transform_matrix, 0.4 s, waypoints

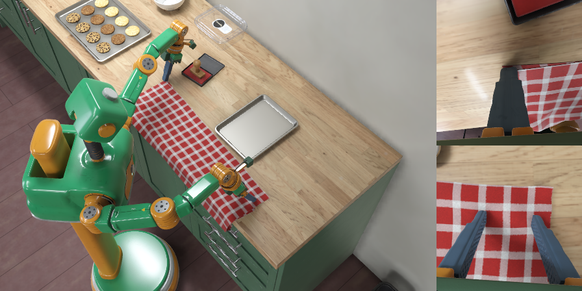R 516 21 927, 35 25 -90, 60 -80 1, 60. L 168 509 926, -29 -24 -93, 63 -77 0, 0. Camera 519 -808 2439, -6 55 -83, 100 8 -2
right matrix: 0.716 0.603 0.353 0.516 0.547 -0.798 0.253 0.021 0.434 0.012 -0.901 0.927; gripper: 0.060
left matrix: 0.719 0.633 -0.286 0.168 0.586 -0.774 -0.240 0.509 -0.373 0.005 -0.928 0.926; gripper: 0.000

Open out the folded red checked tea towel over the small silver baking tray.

right matrix: 0.717 0.607 0.342 0.522 0.546 -0.795 0.265 0.013 0.433 -0.003 -0.902 0.925
left matrix: 0.721 0.632 -0.285 0.169 0.585 -0.775 -0.240 0.510 -0.372 0.006 -0.928 0.923
